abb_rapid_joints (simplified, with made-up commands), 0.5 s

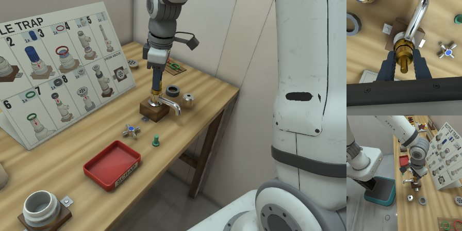R joints 6 26 109 0 46 124, 557 -53 941, 0 0 -100, -76 65 0, 28. Torso joints 482. Camera 51 268 1332, 59 -47 -65, -53 -84 12
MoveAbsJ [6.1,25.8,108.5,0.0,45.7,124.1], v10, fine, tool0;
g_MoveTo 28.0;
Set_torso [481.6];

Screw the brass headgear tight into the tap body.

MoveAbsJ [6.1,25.9,108.5,0.0,45.6,167.2], v10, fine, tool0;
g_MoveTo 0.4;
